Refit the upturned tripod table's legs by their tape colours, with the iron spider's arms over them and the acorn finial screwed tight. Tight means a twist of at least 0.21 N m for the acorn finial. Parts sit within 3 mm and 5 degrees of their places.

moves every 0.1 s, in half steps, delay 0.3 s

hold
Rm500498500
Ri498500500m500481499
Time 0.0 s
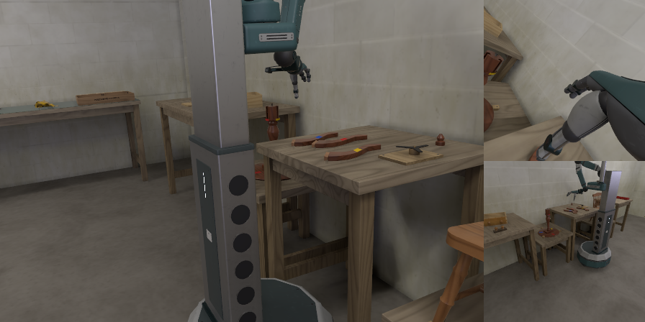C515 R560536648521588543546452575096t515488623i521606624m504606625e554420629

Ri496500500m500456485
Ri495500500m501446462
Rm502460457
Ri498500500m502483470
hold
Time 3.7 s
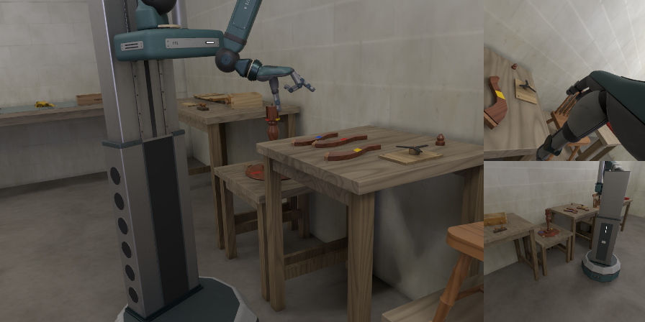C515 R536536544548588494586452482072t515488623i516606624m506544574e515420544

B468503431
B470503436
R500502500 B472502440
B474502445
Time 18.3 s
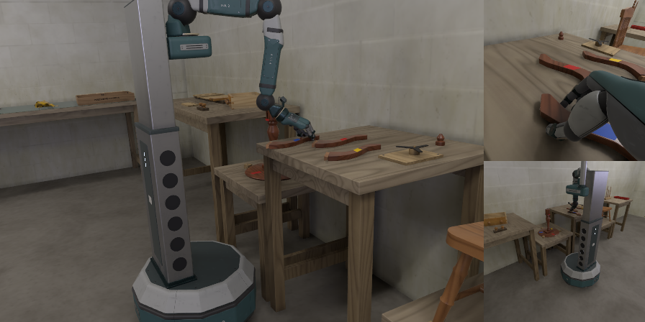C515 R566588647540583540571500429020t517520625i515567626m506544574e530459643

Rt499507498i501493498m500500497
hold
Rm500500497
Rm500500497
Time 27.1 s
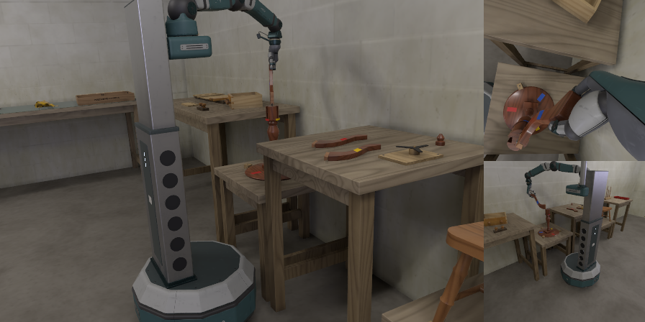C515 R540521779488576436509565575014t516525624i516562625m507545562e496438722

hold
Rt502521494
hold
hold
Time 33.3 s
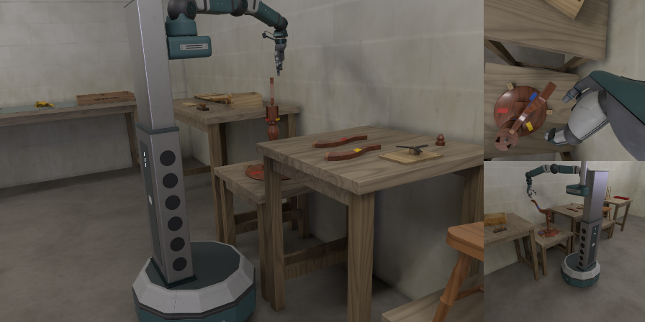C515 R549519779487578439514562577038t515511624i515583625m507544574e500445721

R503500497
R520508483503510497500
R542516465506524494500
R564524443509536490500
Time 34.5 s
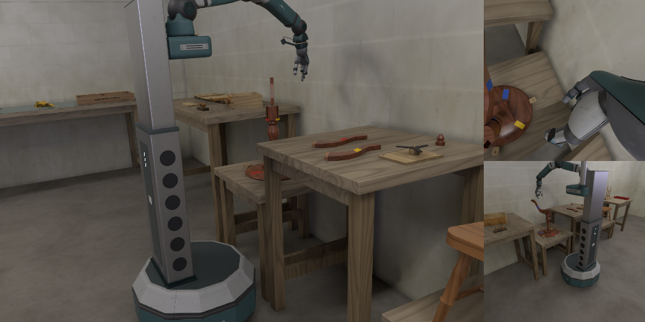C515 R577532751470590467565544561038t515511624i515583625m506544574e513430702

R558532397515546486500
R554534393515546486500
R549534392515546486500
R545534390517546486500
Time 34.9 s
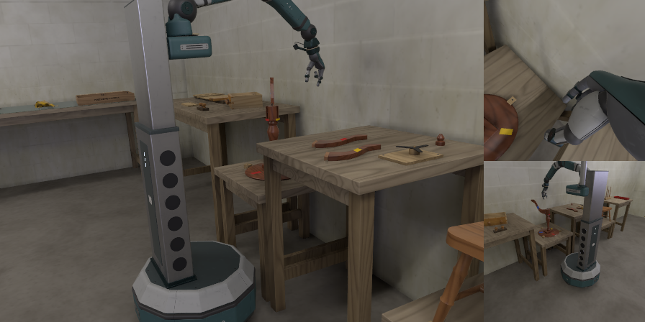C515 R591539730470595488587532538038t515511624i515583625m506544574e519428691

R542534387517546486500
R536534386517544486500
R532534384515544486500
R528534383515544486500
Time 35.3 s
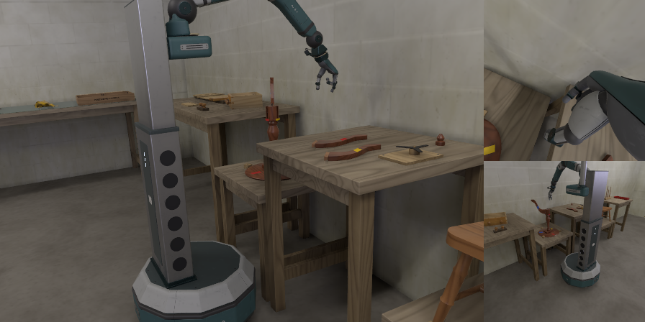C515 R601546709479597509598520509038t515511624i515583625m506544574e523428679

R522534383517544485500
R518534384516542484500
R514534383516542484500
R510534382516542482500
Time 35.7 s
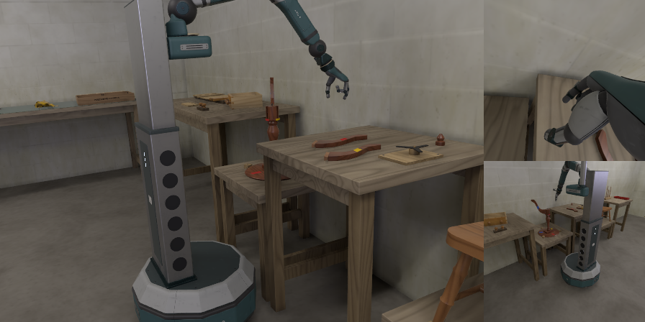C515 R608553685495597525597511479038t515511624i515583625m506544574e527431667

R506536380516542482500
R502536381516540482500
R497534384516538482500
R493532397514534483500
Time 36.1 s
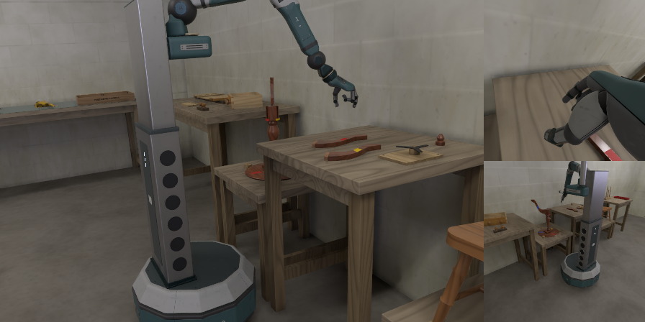C515 R611560661516592536587504451038t515511624i515583625m506544574e529437654

R492528412511528485500
R494520433508522488500
R494514452507516492500
R494508471504508495500
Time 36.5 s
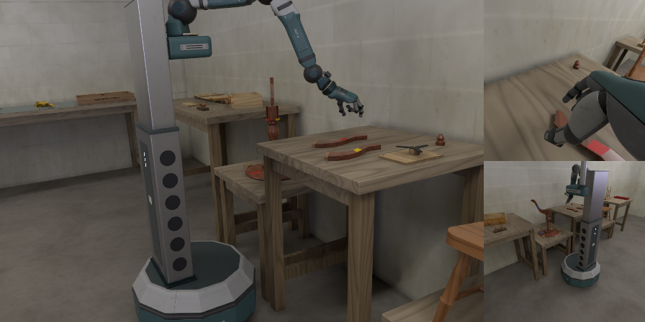C515 R611567640536585539573501431038t515511624i515583625m506544574e530445643

hold
R499500497500500500500
hold
R500502500
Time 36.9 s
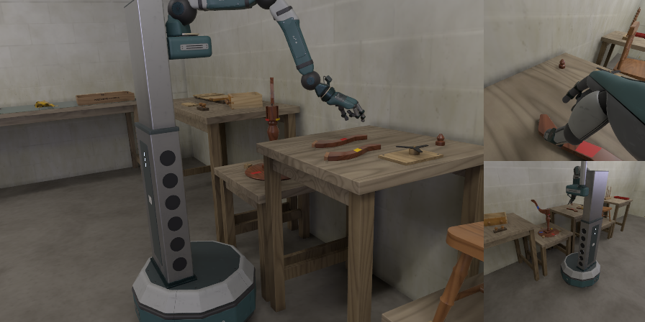C515 R610569634543582538567500426038t515511624i515583625m506544574e529448640

R504516501
R506534506
R510552509500498500500
R512566510
R508572509
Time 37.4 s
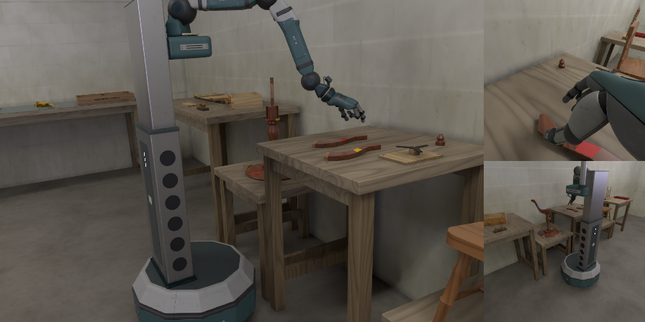C515 R611571634542582539567500426038t515511624i515583625m506544574e529452640

R503568505
R500542500
R500516500500500500500
hold
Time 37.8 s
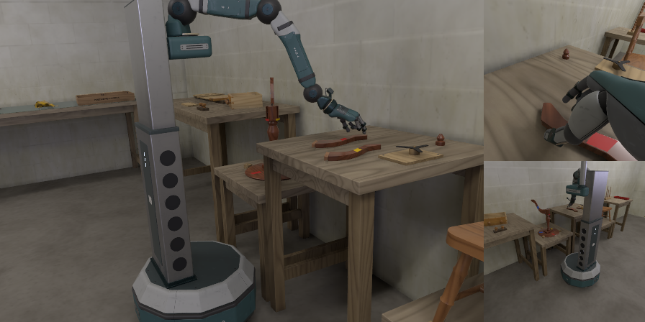C515 R613585636542582539568500427038t515511624i515583625m506544574e529467641

Rt499500500
Rt499505500i500495500
R500502500
hold
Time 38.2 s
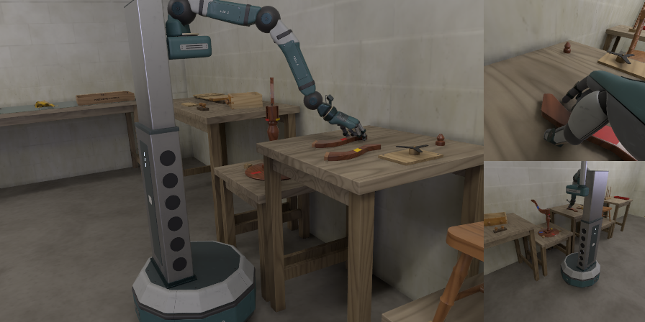C515 R613588636542582539568500427038t516510624i515583625m506544574e528469641

Rt499504500i500495500
Rt499504500i500495500
Rt499504500i500495500
Rt499504500i500495500
Rt499504500i499495500
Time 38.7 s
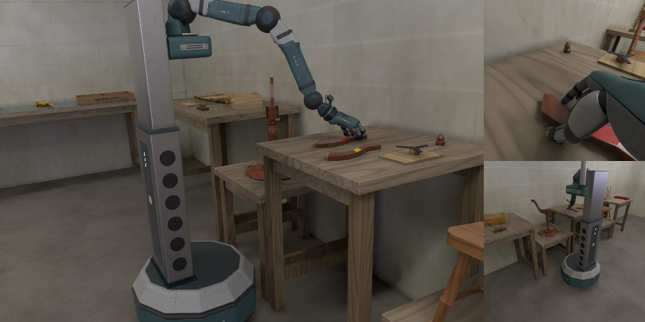C515 R613588636542582539568500427031t516514625i516577626m506544574e528469641

Rt499505500i499495500
Rt499505500i500494500
R498502499t499505500i500494500
Rt499505500i500493500
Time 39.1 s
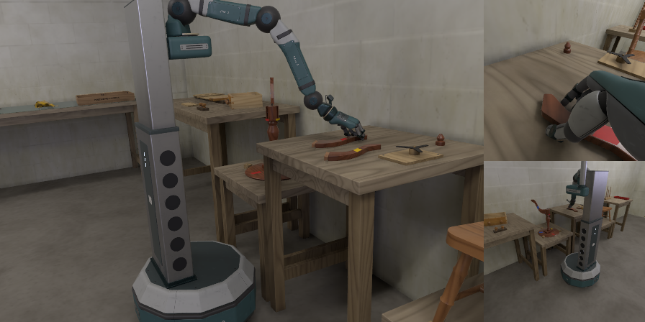C515 R613588636542582539568500427025t516518625i515573626m506544574e528469641

Rt499505500i500493500
Rt499501499i500495499
Rt499505499i500494498m500500499
Rt500507499i501493498m500500497
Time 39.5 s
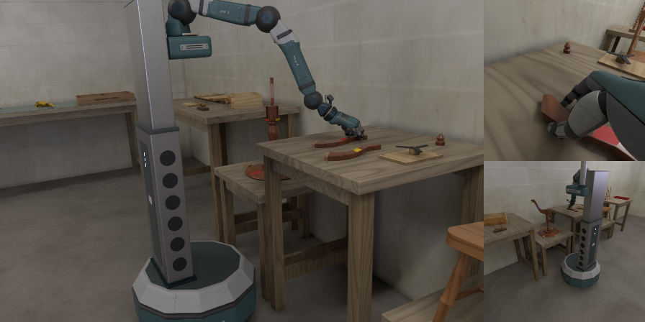C515 R613588636542582539568500427019t516522625i515568626m506544574e528469641

Rt500507499
Rm500500497
R502504501i500494499m500500497
hold
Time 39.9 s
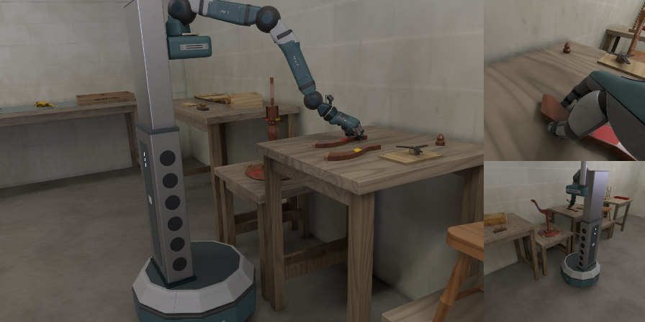C515 R613588636542582539568500427018t516522625i516567626m507544571e528469641

Ri500495499m500500497
hold
hold
hold
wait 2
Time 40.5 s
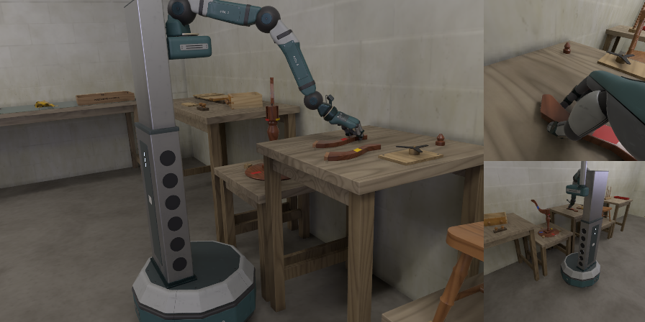C515 R613588636542582539568500427018t516522625i515566625m507544567e528469641

hold
hold
hold
hold
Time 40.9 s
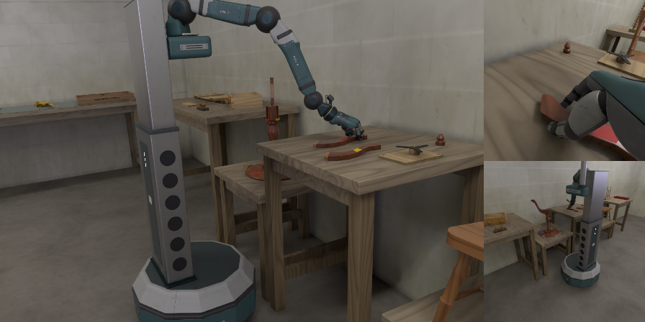C515 R613588636542582539568500427017t516522625i515566625m507544567e528470641

R493484510496494505500
R487464521491488510500
R483440528486480512500
R475426532483476515500
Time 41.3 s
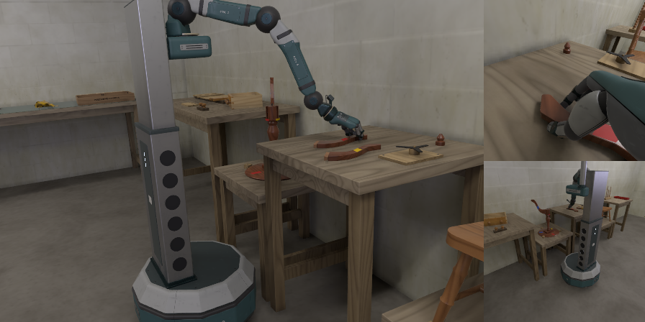C515 R613588636542582539568500427017t516522625i515566625m507544567e529468641

R470422530481474515500
R466424527481472515500
R462426522479472514500
R459430517479472514500
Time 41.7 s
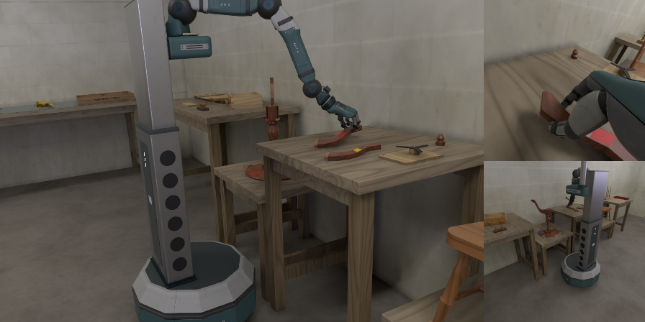C515 R608576641528589535578499438017t516523625i515566625m507544567e530449644

R458434508479472514500
R456436501477472512500
R456440493478472510500
R459444485476472509500t499505499i501495499m500500499
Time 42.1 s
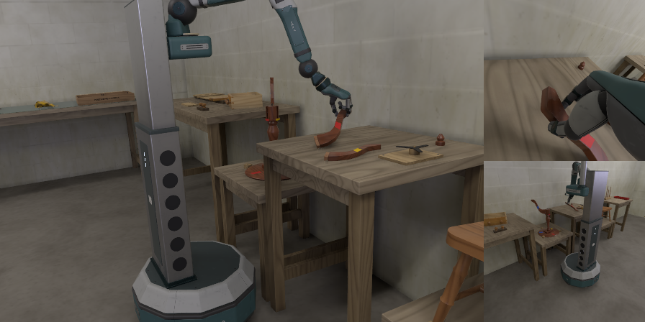C515 R599561644513596525589499455016t516524624i515566625m507544567e527430646

R463448478477472507500
R463452470477474507500
R468456456477476505500
R474458442477482505500
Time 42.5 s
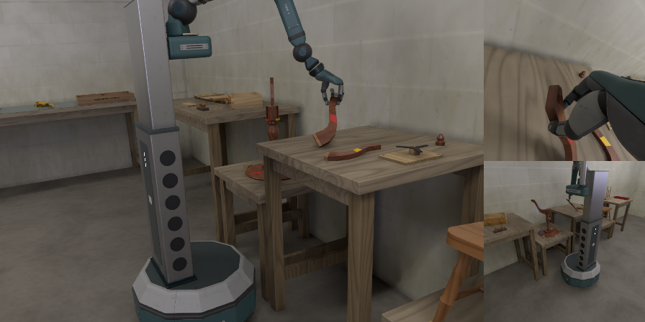C515 R589549641503599509597499474016t516524624i515566625m507544567e521416645

R482464423484494503500
R490470411493508502500
R493470416497512501500
R494466433498512499500
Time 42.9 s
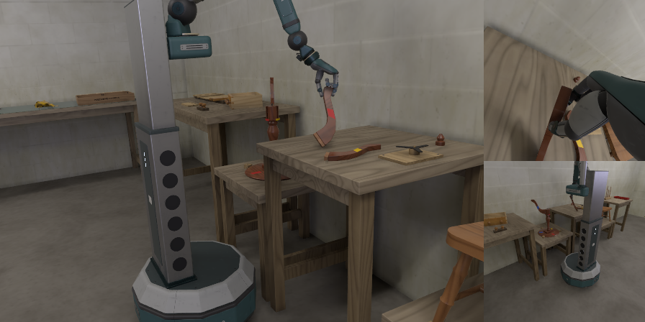C515 R583540631499600493599500489015t515524624i515565625m507544566e515408640

R492466453500508500500
R494468471500506500500
R496480486
hold
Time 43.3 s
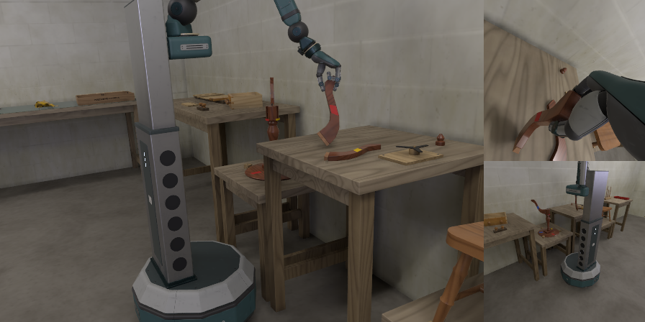C515 R582533615499600491598500481015t515524624i515565625m507544566e511404634

R501500498
hold
R499500504499498502500t501507498i501494498
R489498522496490505500t502513497i502488496
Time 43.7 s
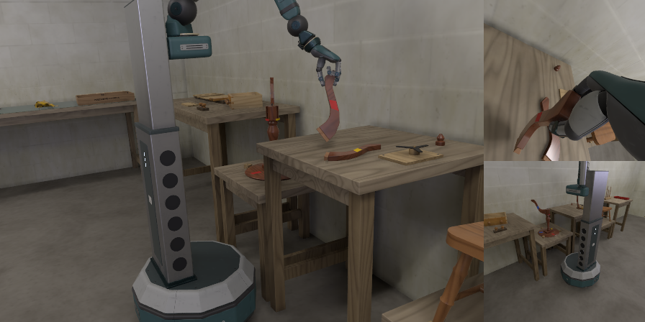C515 R581530612498600492598500479015t515524624i515565625m507544566e510402634

R477494545493480510500t502520494i503481493m500501499
R463492570491468516500m500501498
R453492588488458519500t501520494m500501498
R450492593487452521500m500500498
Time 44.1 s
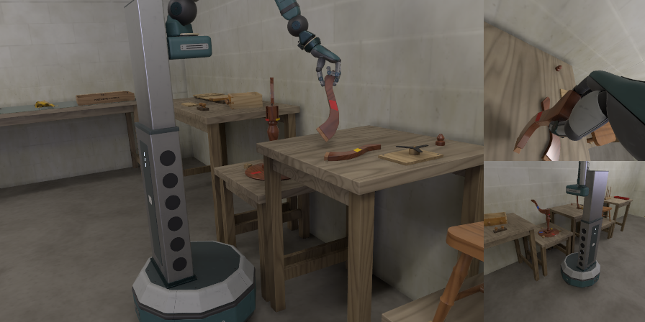C515 R580530615496599490599502484014t516525624i516564625m507544566e509400636

R450490591487452521500t502520495
R455490589486450519500
R458492585486450517500
R463492583487450515500
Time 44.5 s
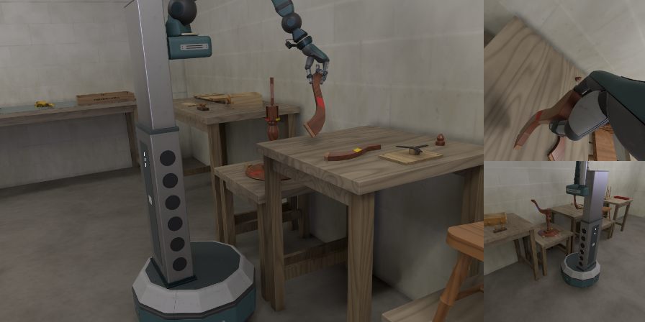C515 R570528632488597478598516514014t516526624i516564625m507545564e506394645

R467490578486448510500
R470492576487448508500
R470492575487448508500
R468492569487448508500
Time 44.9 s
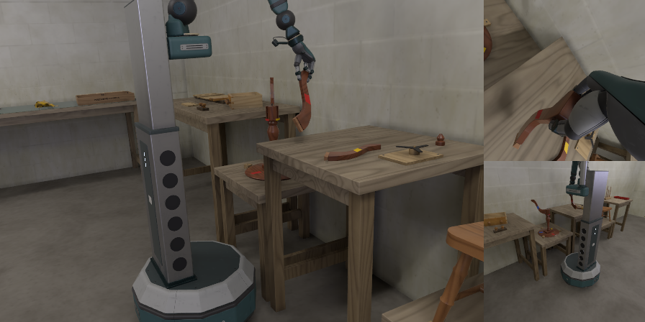C515 R561526649488592463584529546013t516526624i516564625m507545563e502391654

R466490567487448508500
R463490566487448507500
R461492563487450507500
R460492561487450507500
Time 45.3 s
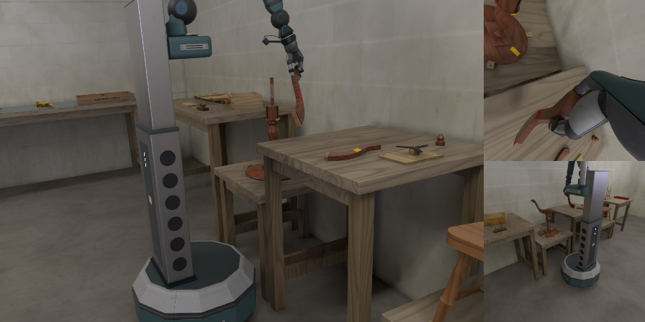C515 R555524663500588452559539571013t516526624i516564625m507545563e499388662

R459492558487448507500
R455490555488448505500
R452490552488448505500
R451492550488448505500
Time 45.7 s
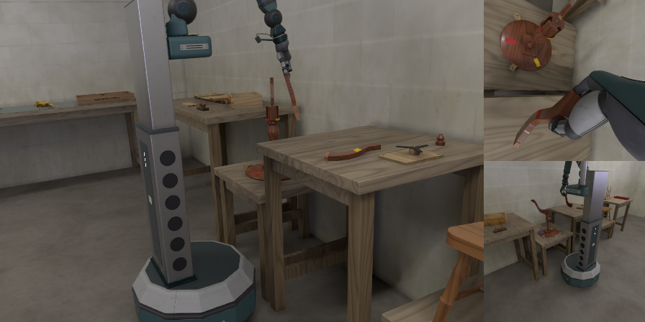C515 R547522676516583447527548583013t516526624i516564625m507545563e494385669

R451492548488448505500
R452492546490448505500
R449490541490448505500
R448490538491448503500
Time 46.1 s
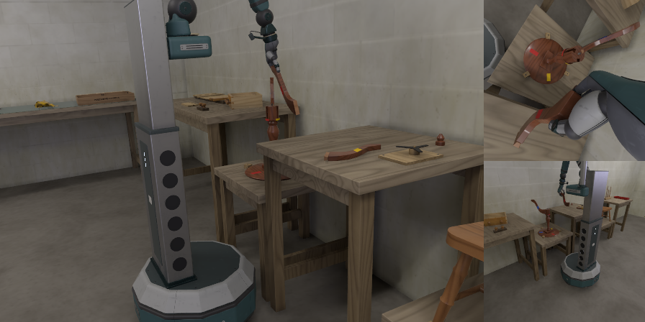C515 R538520686534579450492556583013t516526624i516564625m507545563e488383675

R447492536491448503500
R447490534491448503500
R449490530490446505500
R447490527491446503500
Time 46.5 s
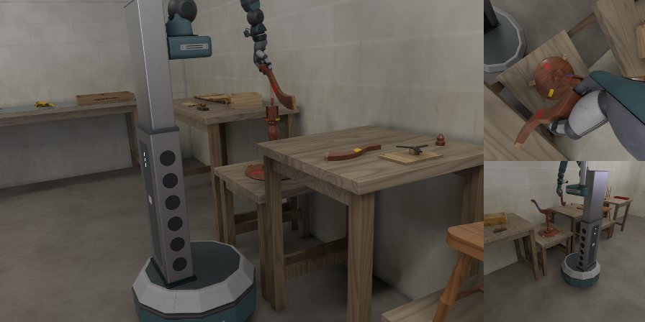C515 R528518695550577460461561569013t516526624i516564625m507545563e482380678

R448492526491448503500
R450490526492448504500
R456490528493446502500
R461490532493446502500
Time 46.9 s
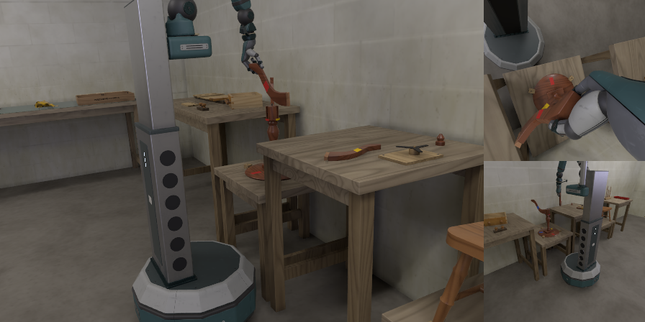C515 R517516702560576477436563544013t516526624i516564625m507545563e475378680

R464490535496446501500
R470490541496448499500
R477492545498448499500
R482498545499452497500
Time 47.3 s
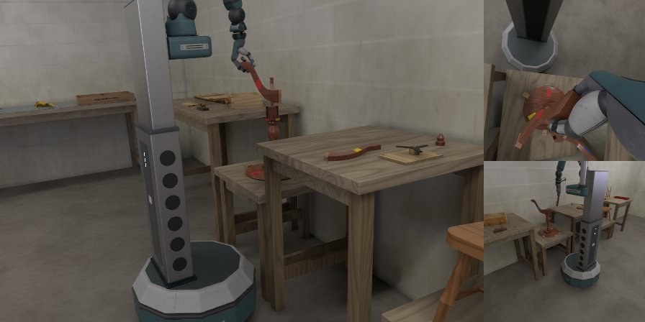C515 R508514709564577498424564512013t516526624i516564625m507545563e469376682

R484504537499460497500
R489516522500476500500
R495526509500490500500
R499520502
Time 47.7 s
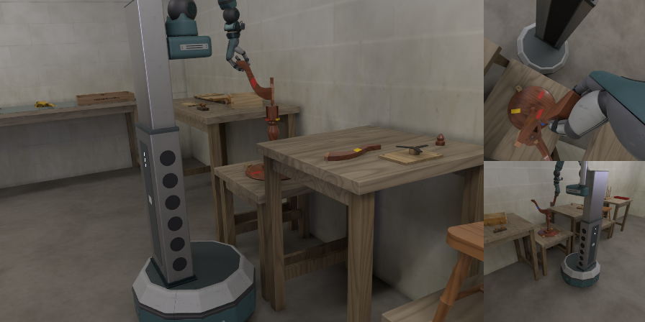C515 R503514719561576520426565483013t516526624i516564625m507545563e467377685

R500508500
hold
hold
hold
